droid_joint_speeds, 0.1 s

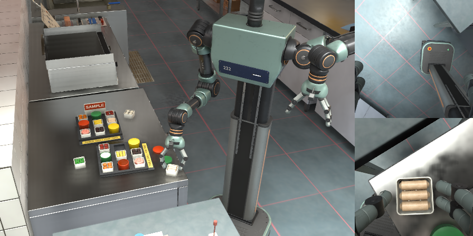R joints -21 -4 116 3 -73 71, 389 -197 40, 37 10 -92, 28 -96 0, 57, tips 0 -38 146, 12 37 147, -12 37 146. L joints 12 121 139 -60 77 -48, 314 327 442, 0 0 -100, 0 -100 0, 126, tips 0 75 145, 12 -74 147, -12 -74 147. Torso joints 890. Base. Camera 1633 475 1226, -74 -39 -55, -47 88 2

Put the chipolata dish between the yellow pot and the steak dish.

[0.00, 0.04, -0.07, 0.03, 0.07, 0.01, 0.64, 0.000, -0.064, 0.000, 0.000, 0.075, 0.000, 0.000, 0.075, 0.000, -0.01, 0.02, 0.00, 0.01, -0.02, -0.01, 0.00, 0.000, 0.000, 0.000, 0.000, 0.000, 0.000, 0.000, 0.000, 0.000, 0.000, 0.000, 0.000, 0.00]
